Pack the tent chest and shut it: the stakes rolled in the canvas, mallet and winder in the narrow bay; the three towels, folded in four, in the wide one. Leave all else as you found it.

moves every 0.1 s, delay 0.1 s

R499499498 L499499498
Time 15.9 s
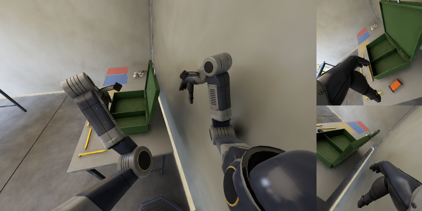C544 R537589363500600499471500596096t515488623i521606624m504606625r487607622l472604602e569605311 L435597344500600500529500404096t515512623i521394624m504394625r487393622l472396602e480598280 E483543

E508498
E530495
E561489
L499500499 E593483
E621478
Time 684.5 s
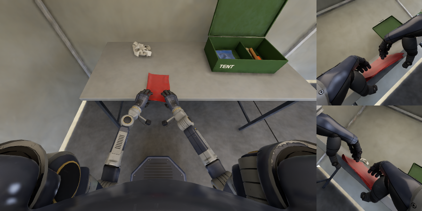C557 R509648357472569567473427563063t515508624i521586625m504586625r487586621l473588609e567631237 L484645356528569567473573437055t515488624i521418626m504418625r487418622l472416610e447632231 E500557

R500497506501500500500t500501500 L500499505
R501497502t500502500r500498500l500499500 L500498502
R501494500t500506500i500497500m500498500 L500496501
R500492499t500502500m500497500r500498500l500498500 L500494500501500499500
R500491499t500505500m500498500r500495500l500495500 L500494500
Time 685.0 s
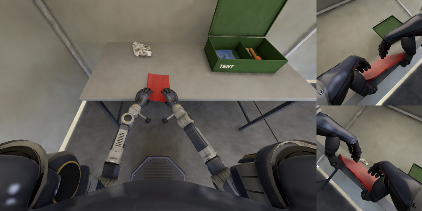C557 R509646359471568567473427563056t515512624i521583625m504584625r487584621l473586609e568631240 L484644358529568567473573437055t515488624i521418626m504418625r487418622l472416610e447632232 E500557

R501490499t500500501i500498500m500498500r500498500l500498500 L500494500t500499500i500501500m500501500r500501500
R500490498 L500493499
R500492498i499500500m500499500r500499500l500499500 L499493499l500501500
R500492498t500505500i500498500m500499500r500495500l500495500 L500494499
R500492498t500502499m500498500r500498500l500499500 L500493499t500499500r500503500l500503500
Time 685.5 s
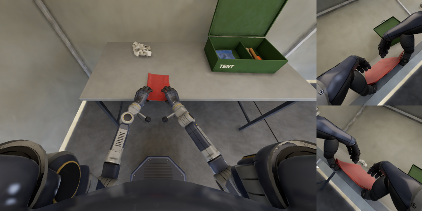C557 R510641358472568567473427563054t515513625i521582625m504582625r487580621l473582609e571630241 L484641358529568567473573437053t515487624i521419626m504419625r487419622l472417610e447632233 E500557

R500492499t500504499i500496500r500495500l500496500 L500493499t500495500i500503500m500502500r500506500l500506500
R500493499t500500499i500498500m500497500r500501500l500501500 L499494499t500498500i500502500r500502500l500501500
R501495499499500500500t500504500i500498500m500499500r500497500l500496500 L499495500499500501500t500494500i500503500r500504500l500504500
R500495499t500499500r501500500l500499500 L499496501t500499500m500502500r500499500l500499500
R500497499499500500500t500504500i500497500m500499500r500495500l500496500 L500497501499500500500t500495500i500503500r500504500l500504500
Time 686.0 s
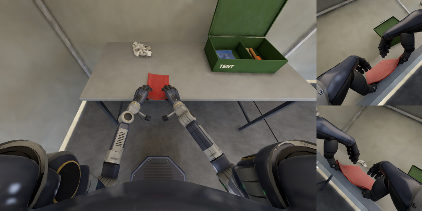C557 R510638358472569567473428563047t515517624i521578625m504579626r487577621l473579609e574629242 L483638358528569567473572437047t515483624i521422626m504421625r487423622l472421610e447632233 E500557

R500499500t500501500m500496500r500499500l500499500 L500498501498500500500t500499500m500503500r500501500l500500499
R501499500499500499500t500505500m500498500r500497500l500497500 Lt500496500i500503500m500501500r500505500l500504500
R500500499t500502500i500497500m500497500r500499500l500499500 L500500501499500501500t500499500i500503500m500503500r500501500l500501500
R500501499499500499500t500503500m500499500r500496500l500496500 L500501502499500501500t500497500m500501500r500504500l500505500
R500501499498500499500t500508499i500495499m500497499r500496500l500496500 L500501502499500501500t500491498i500505499m500503499r500504500
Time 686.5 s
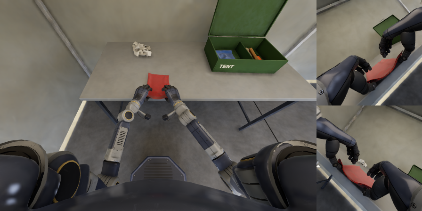C557 R510638358472571565472429565039t515520624i521574625m504576625r487573621l473575609e576629245 L483638360528571565472570435039t516480624i521426626m504425625r487427622l472425609e446633235 E500557

Rt500501500i500499500m500499500l500497500 Lt500498500i500502500m500501500
R501500499t500506499i500496499m500497499r500497500l500497500 L500500500499500500500t500493498i500505499m500503499r500503500l500503500
Rt500497500i500501500m500498500r500502500l500502500 L499500500t499504501i500499500m500502500r500497500l500497500
R500500499l500503500
Rt500496501
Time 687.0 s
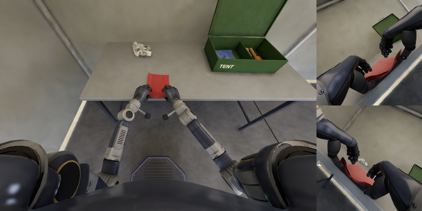C557 R510638358473572564472430566034t515523624i521572625m504573625r487572621l472574609e577628245 L483639360527572564472569434033t515476624i521429625m504427625r487428622l472426609e446633236 E500557

hold
Lt500501500
hold
hold
R500500499499500500500t500502500m500499500r500499500l500499500 L500500499499500501500t500499500m500501500r500501500l501502500
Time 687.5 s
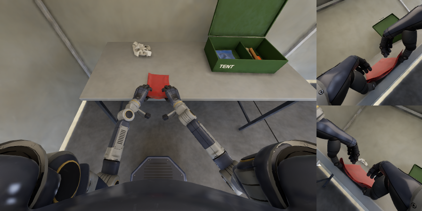C557 R510638358473572564472430566036t515521624i521573625m504573625r487572621l472575609e577628245 L483639360527572564472569434036t515479624i521428625m504428625r487427622l472425609e446633236 E500557

R500501499498500499500t500504499m500500501r500496500l500495500 L500500499498500501500t501496499i500501500m500500501r500505500l501505500
R500501499497500499500t500510498i500497500m500498500 L500500499498500501500t501490499i500504500m500502500
R500501499497500499500t500505500m500495500r500495500l500495500 L500501499497500501500t501488497i500505499m500502499l500504500
R500501498497500499500i500496501 L499501499497500501500t500500501i500502501m500504500r500502500
R501501498497500499500t500500501i500497500m500495500r500496500l500496500 L499502498497500501500t499500501i500503500m500504500r500504500l500504500
